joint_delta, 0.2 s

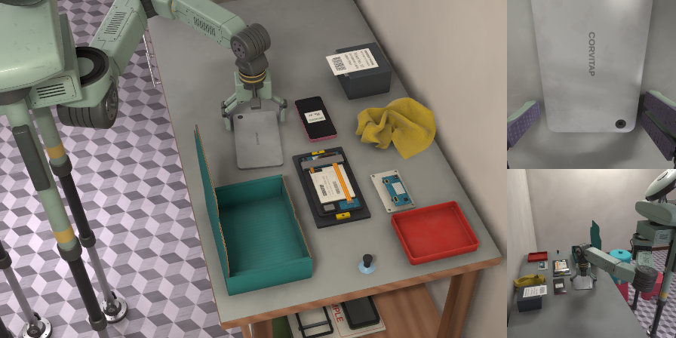R joints -67 96 82 127 80 93 39, 605 18 6, 0 0 -100, -99 16 0, 120. Torso joints 618. Base. Camera 329 -1313 1303, 13 67 -73, 97 -24 -5

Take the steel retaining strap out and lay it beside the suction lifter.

R504506491495490504498500 B500500500
